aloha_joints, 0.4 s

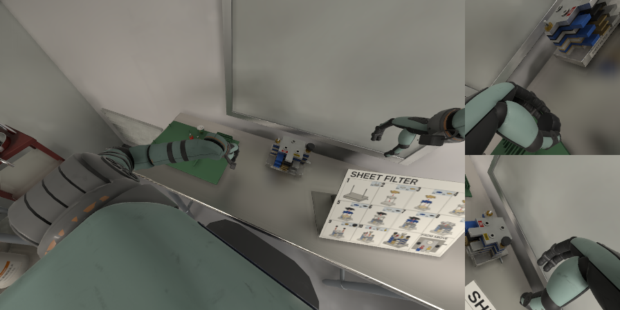R joints 111 65 -111 105 103 -40 43, 507 -158 346, -1 -2 -100, 85 53 -2, 45, tips 13 10 104, 18 67 105, 3 68 105. L joints 11 53 -35 123 44 -84 79, 387 253 109, 0 0 -100, -100 -1 0, 26, tips 13 -20 104, 18 -57 105, 3 -58 105. Torso joints 440. Base. Head 33 54. Camera 56 41 673, 50 32 -81, 54 -84 0
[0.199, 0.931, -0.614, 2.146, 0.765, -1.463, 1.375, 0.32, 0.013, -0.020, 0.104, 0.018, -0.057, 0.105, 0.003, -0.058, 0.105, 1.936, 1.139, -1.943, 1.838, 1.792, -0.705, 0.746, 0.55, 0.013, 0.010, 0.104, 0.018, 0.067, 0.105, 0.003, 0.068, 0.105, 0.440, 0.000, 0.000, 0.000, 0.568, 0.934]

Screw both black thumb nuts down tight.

[0.458, 0.716, -0.634, 1.973, 0.872, -1.731, 1.502, 0.14, 0.014, -0.036, 0.100, 0.017, -0.047, 0.103, 0.004, -0.052, 0.103, 1.687, 0.887, -1.703, 1.495, 2.105, -0.746, 0.111, 0.56, 0.013, 0.011, 0.104, 0.018, 0.067, 0.105, 0.003, 0.068, 0.105, 0.440, 0.000, 0.000, 0.000, 0.567, 0.934]
